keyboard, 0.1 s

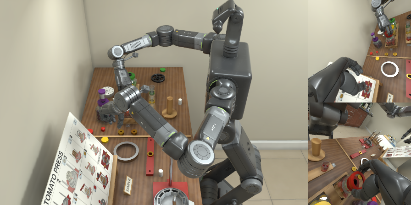R -139 1017 1329, 0 100 0, 40 0 -92, 52, tips 15 13 124, 24 80 125, 6 81 125, -10 42 56, -22 42 51. L -151 858 928, 0 100 0, 72 0 -70, 26, tips 14 -26 124, 24 -67 125, 6 -67 125, -10 -40 66, -22 -39 60. Base. Camera 1191, 0 63 78, 100 0 0

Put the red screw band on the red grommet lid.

R> a1 f5 x15
